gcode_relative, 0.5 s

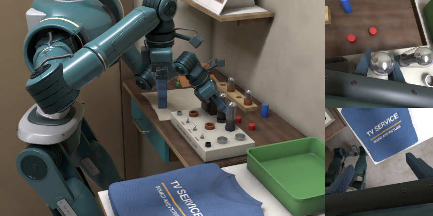R 330 -330 1119, 0 1 -100, 16 -99 -1, 110. L 494 104 893, 64 8 -76, 11 -99 -1, 33. Base. Camera 457 -1409 1567, -10 91 -41, 99 11 -1

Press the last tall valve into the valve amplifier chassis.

T2 G91 G1 X-0.1 Y0.0 Z-8.9 A0.0 B0.0 C0.0 S0.3
